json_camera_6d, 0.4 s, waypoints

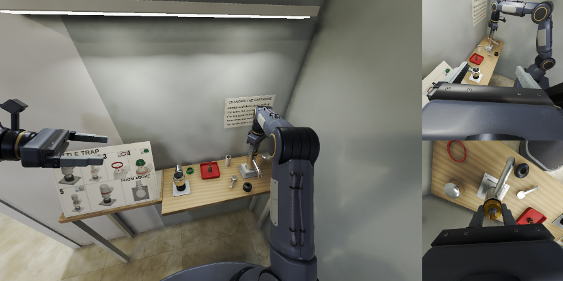R 231 57 763, 0 79 62, -72 43 -54, 38. L -307 23 389, 82 10 57, 48 44 -76, 110. Base. Camera 684, 0 -79 -62
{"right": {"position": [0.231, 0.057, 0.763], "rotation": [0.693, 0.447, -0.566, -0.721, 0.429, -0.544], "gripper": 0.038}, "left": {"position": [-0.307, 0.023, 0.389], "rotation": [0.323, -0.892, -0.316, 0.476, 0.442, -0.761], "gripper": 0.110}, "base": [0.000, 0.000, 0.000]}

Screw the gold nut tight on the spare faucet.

{"right": {"position": [0.231, 0.056, 0.762], "rotation": [0.694, 0.445, -0.566, -0.720, 0.429, -0.545], "gripper": 0.051}, "left": {"position": [-0.306, 0.023, 0.389], "rotation": [0.324, -0.892, -0.316, 0.476, 0.443, -0.760], "gripper": 0.110}, "base": [0.000, 0.000, 0.000]}
